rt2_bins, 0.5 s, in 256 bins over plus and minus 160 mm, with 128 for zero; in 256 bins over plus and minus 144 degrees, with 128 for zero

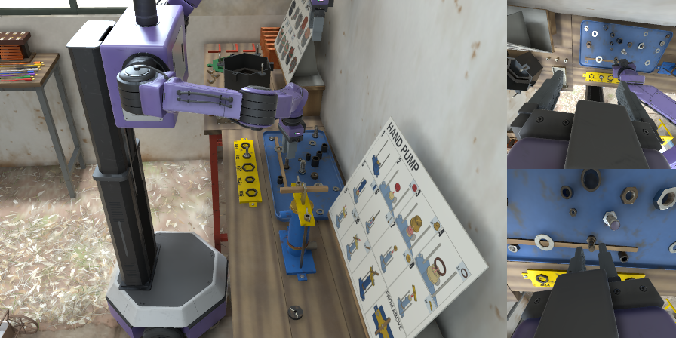R 475 -9 72, 0 0 -100, 34 -94 0, 26. L 542 151 434, 0 0 -100, 0 -100 0, 94. Base. Camera 339 -1198 931, 1 79 -62, 100 0 2

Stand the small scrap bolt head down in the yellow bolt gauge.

0 128 128 104 128 128 128 184 128 128 128 128 128 128 0 128 128 128
